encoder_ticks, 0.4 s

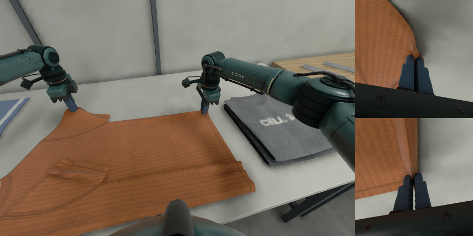R joints 87 14 -92 52 -91 82 -67, 614 -110 848, 5 3 -100, 97 25 6, 6. L joints 93 43 -102 51 95 -81 -68, 600 417 874, 6 4 -100, 97 24 7, 3. Torso joints 324. Base. Head 0 42. Camera 113 0 1258, 74 0 -67, 0 -100 0
3033,2205,998,2636,1007,2982,1290,6,3109,2538,892,2627,3128,1123,1271,3,324,0,0,2048,2049,2527

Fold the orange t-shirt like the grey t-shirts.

3049,2278,996,2784,969,2936,1370,7,3174,2633,906,2810,3083,1115,1362,1,324,0,0,2048,2049,2527
